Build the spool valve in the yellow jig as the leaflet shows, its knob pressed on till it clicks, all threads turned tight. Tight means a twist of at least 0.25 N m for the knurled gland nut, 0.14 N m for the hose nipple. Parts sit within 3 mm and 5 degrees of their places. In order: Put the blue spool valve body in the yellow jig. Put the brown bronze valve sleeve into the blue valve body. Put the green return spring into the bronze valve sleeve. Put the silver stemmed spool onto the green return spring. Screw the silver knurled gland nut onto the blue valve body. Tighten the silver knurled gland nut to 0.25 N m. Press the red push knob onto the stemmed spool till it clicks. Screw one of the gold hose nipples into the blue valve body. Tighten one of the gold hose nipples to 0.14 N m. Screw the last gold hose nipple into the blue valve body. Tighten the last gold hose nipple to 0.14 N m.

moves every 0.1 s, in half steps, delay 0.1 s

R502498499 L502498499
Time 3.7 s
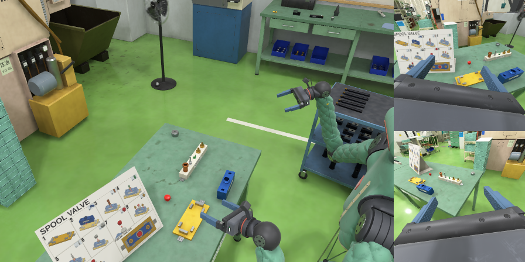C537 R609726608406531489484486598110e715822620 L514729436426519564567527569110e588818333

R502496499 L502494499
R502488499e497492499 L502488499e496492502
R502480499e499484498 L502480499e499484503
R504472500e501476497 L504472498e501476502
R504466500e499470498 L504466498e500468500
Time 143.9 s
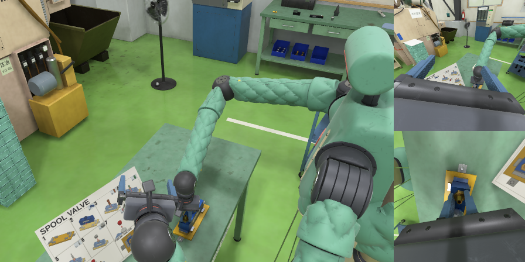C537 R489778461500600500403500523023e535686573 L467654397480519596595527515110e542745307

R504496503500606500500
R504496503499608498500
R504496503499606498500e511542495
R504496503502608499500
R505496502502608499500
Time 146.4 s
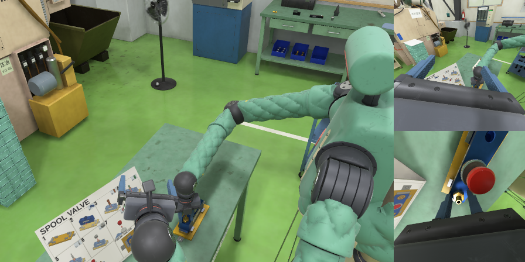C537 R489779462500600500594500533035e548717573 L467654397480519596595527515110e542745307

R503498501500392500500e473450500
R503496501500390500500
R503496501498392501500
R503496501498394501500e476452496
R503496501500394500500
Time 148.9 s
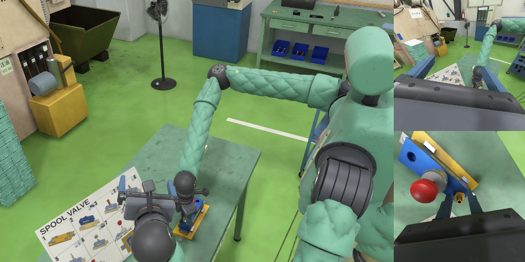C537 R489778462500600500555500417035e528665567 L467654397480519596595527515110e542745307

hold
R504500503500500500484
R503496501
hold
hold
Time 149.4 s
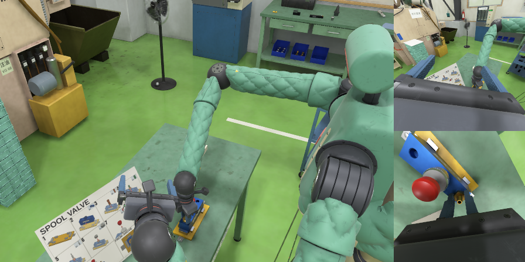C537 R489778462500600501556500417024e528665567 L467654397480519596595527515110e543744307

R503496501498514501500
R503496501498554501500
R503496501500590500500
R503496501500604500500
R503496501500608500500e503528501
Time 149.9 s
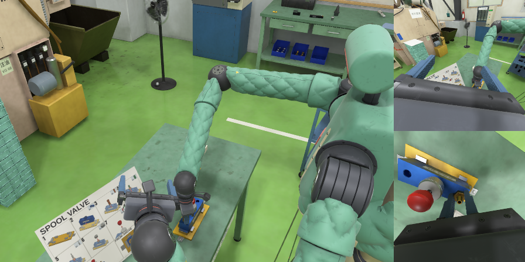C537 R489778462500600500513500401023e529668568 L467654397480519596595527515110e543744307

R503496501500608500500
R503496501500606500500
R503496501500606500500
R504496503500606500500
R504496503500606500500
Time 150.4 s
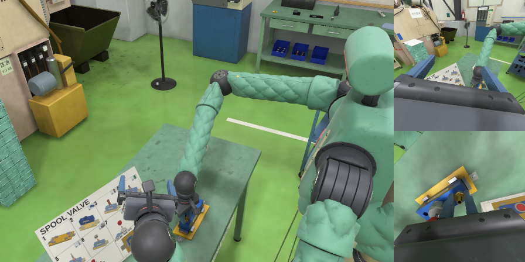C537 R489779461500600500417500444023e532677571 L467654397480519596595527515110e542745307

R504496503500608500500
R504496503500608500500e509536500
R504496503500606500500
R504496503499606498500
R504496503499608498500
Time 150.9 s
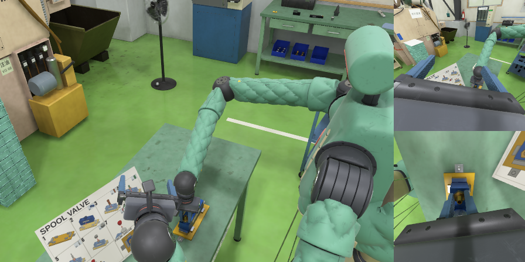C537 R489779461499600500405500531023e534684573 L467654397480519596595527515110e542745307

R504496503502608499500e510540497
R504496503502608499500
R504496503500606500500
R505496502500608500500e512540496
R505496502499606498500
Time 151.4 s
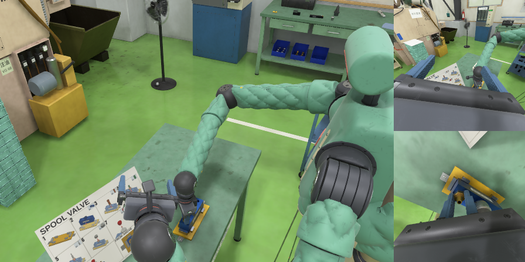C537 R489779461499600500475500597023e539696574 L467654397480519596595527515110e542745307

R504496503499608498500
R504496503502608499500
R505496502502606499500
R504496500499606498500
R504496500500606500500e518548487
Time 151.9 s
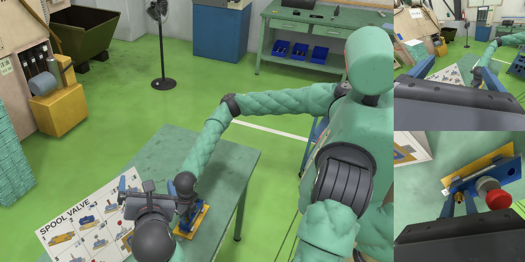C537 R489779462500600500568500573023e544708574 L467654397480519596595527515110e542745307

R504496500500608500500
R503496501500594500500
R503496501500554500500
hold
hold
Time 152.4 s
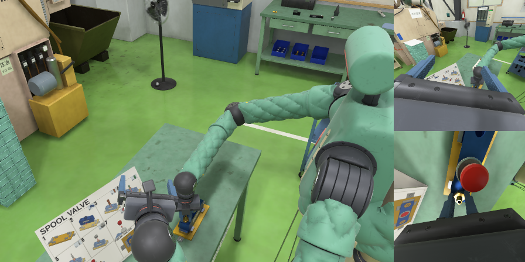C537 R489779462500600500600500507023e549719572 L467654397480519596595527515110e542745307

R503496501500500500512
hold
hold
hold
R504498500500498500500
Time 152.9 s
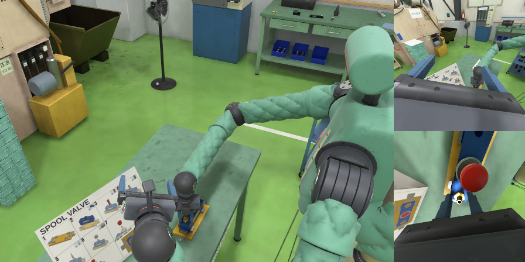C537 R489779462500600500600500507035e549719572 L467654397480519596595527515110e542745307

R504498500500468500500
R502498499500424500500e476460501
R501496502500400500500
R503496501500394500500
R503496501498392501500
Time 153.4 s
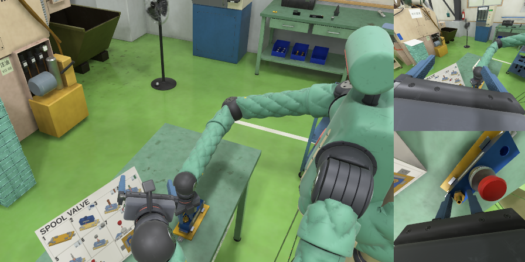C537 R489779462500600501581500559035e546712573 L467654397480519596595527515110e542745307

R503496501498392501500
R503496501500392500500e473450496
R503496501500392500500
R501496502500394500500
R503498501500394500500
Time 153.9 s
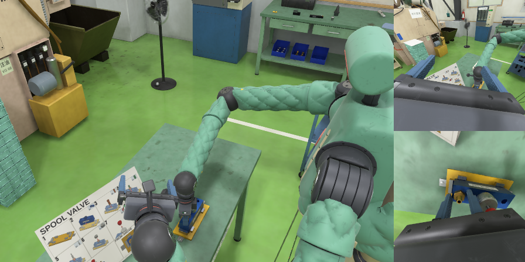C537 R489779462500600500482500598035e539697574 L467654397480519596595527515110e542745307

R503496501498394501500
R503496501498392501500
R503496501500394500500e480462488
R504498500500394500500
R503496501500394500500
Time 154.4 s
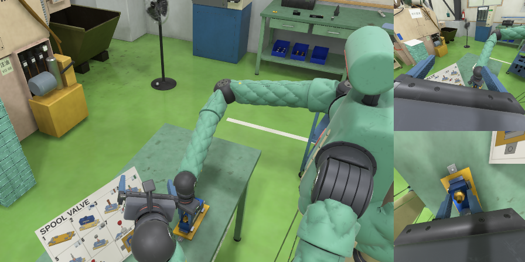C537 R489779462500600500407500538035e535686573 L467654397480519596595527515110e542745307

R503496501500394500500
R503496501500392500500e484466486
R503498501498392501500
R501496502498392501500
R503496501500392500500
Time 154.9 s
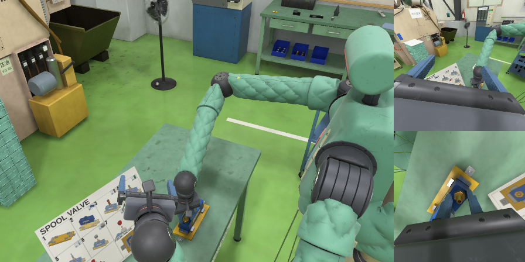C537 R489779462500600500413500451035e532678571 L467654397480519596595527515110e542745307

R503496501500392500500e484470481
R503498501500394500500
R503498501500394500500
R504496500500392500500
R503496501500394500500
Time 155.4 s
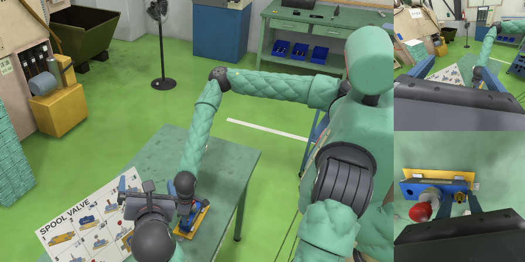C537 R489779462500600500505500400035e529669568 L467654397480519596595527515110e542745307

R503496501498394501500
R503498501498424501500e491484487
R503498501500468500500
hold
R503496501501500502484
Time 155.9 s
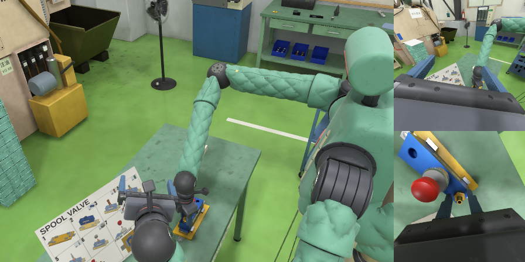C537 R489779462500600500556500417035e527664566 L467654397480519596595527515110e542745307

hold
R503496501500500500500
hold
R503498501500502500500
R503498501500530500500
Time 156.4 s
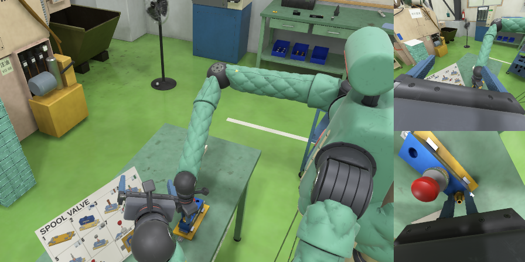C537 R489779462500600500556500417023e527664566 L467654397480519596595527515110e542745307

R503498501500570500500
R503498501500594500500
R503498501500602500500
R503498501500600500500
R503498501500600500500
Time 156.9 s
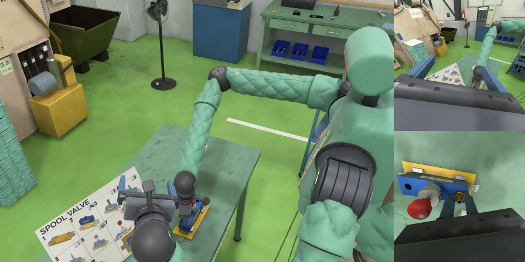C537 R489779462500600500478500402023e529670569 L467654397480519596595527515110e542745306

R503498501500600500500
R504498503500600500500
R504498503500602500500
R504498503500600500500
R504498503500598500500e507530501
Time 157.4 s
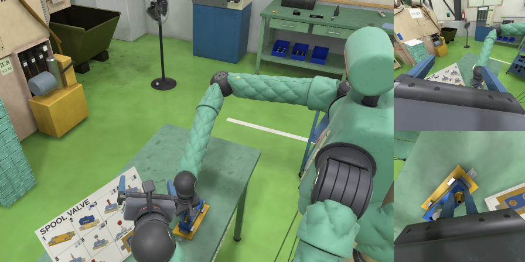C537 R489779461500600500413500451023e531677571 L467654397480519596595527515110e542745306

R504498503500602500500
R504498503500600500500
R504498503500600500500
R504498503500602500500
R504496503500602500500e511538499
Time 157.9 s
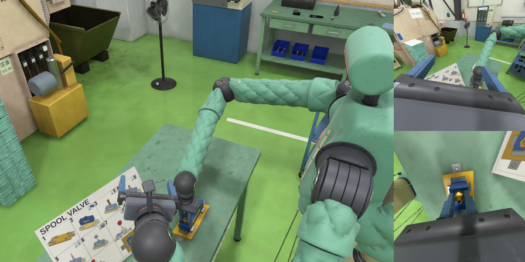C537 R489779461500600500409500542023e535685573 L467654397480519596595527515110e542745307

R504496503500602500500
R504496503500600500500
R504496503500602500500
R504496503500600500500e512538496
R504496503500586500500
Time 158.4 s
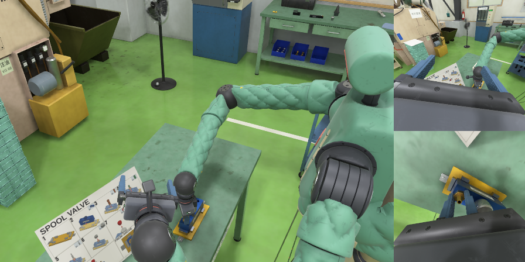C537 R489779461500600500481500598023e539696574 L467654397480519596595527515110e542745307

R504496503500570500500
R504496503500558500500
R504496503500556500500
R504496503500556500500
R504496503500556500500
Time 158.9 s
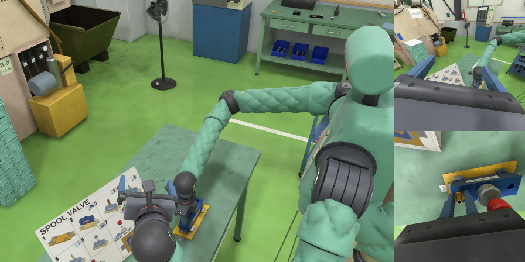C537 R489779462500600500541500591023e542703574 L467654397480519596595527515110e542745307

R505496502500540500500
R503496501500518500500
hold
hold
R504496503500502500514
Re492496493
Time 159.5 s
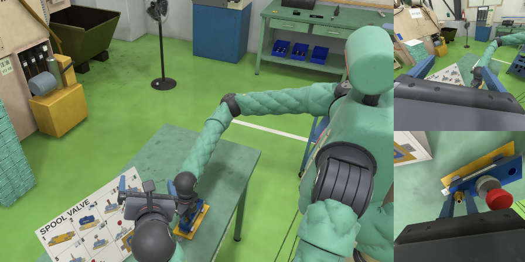C537 R489779461500600500561500579025e544707574 L467654397480519596595527515110e542745307

hold
hold
R503494501
R502482499
R502464499
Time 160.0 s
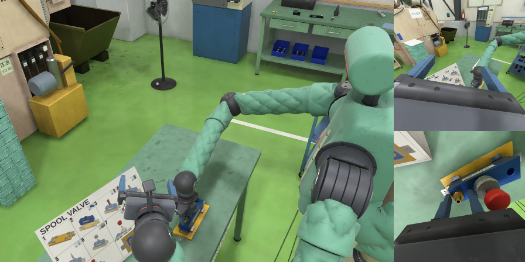C537 R489778462500600500562500579039e543706575 L467654397480519596595527515110e542745307

R503438501
R504416503500498500500
R503402510500492500500
R506396521500484500500
R509400540500472500500
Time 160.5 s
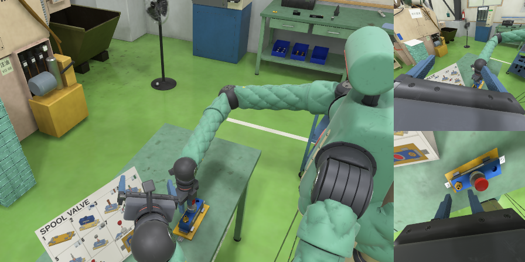C537 R489756464500600500557500582039e541695579 L467654397480519596595527515110e542745307

R511416557500458500500
R514442578500442500500
R515466593500432500500
R515488606500424500500e553458570
R517506606500420500500
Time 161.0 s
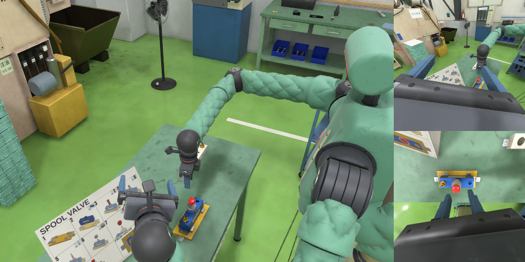C537 R492742482500600500512500599039e549683592 L467654397480519596595527515110e542745307

R516516604502422499500
R517520601502424499500
R517522601500424500500
R517524601500424500500
R515526602500424500500
